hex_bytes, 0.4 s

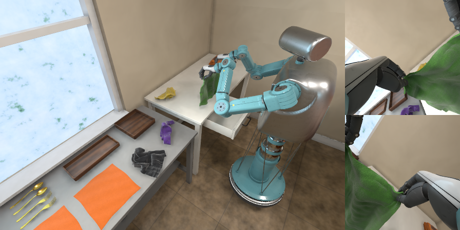R 320 637 1306, -27 94 21, -76 -34 56, 0, tips 16 42 123, 22 52 126, 3 49 124. L 197 637 1142, -28 94 20, 76 34 -56, 0, tips 16 -45 122, 21 -56 125, 3 -54 123. Base. Camera 1759, -3 65 76, 100 4 0

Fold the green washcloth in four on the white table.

800800800800800800FFF800800800800800800800800800800800800800800800FFF800800800800800800800800800800800800
